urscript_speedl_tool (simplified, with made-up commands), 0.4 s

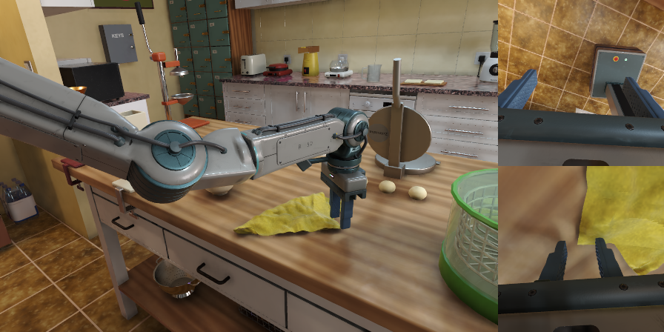R 177 392 612, 0 100 1, -24 -1 97, 36. L -902 91 965, 0 100 0, 92 0 -38, 110. Camera 427, -2 38 92, 100 6 0

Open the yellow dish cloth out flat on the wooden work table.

right: speedl(in_tool([-0.001, -0.001, 0.033, 0.01, -0.01, 0.02]), a=5)
right: rq_move(194)
left: speedl(in_tool([0.000, 0.000, 0.000, 0.00, 0.00, 0.00]), a=5)
left: rq_move(0)
